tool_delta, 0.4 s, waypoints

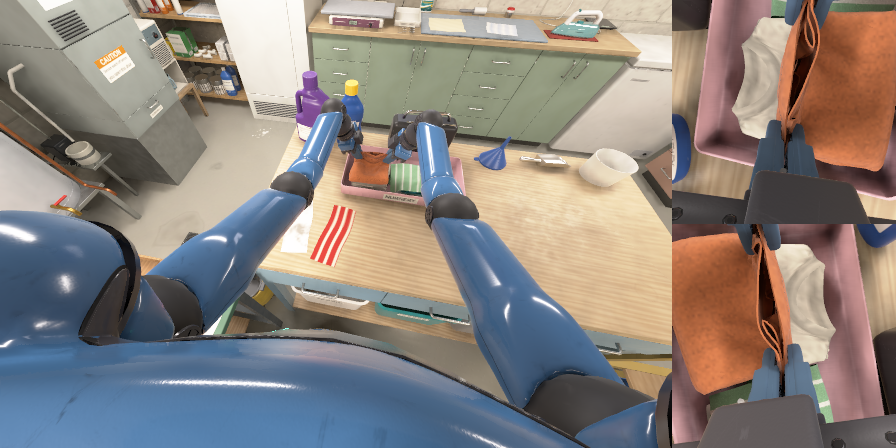R 197 593 663, -31 88 35, 20 -29 93, 8. L 88 593 686, 43 88 19, -20 30 -93, 7. Base. Camera 703, 0 85 53, 100 0 0

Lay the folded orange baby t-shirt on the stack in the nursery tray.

R495504510495500498499 L496496511505501502499 B500500500
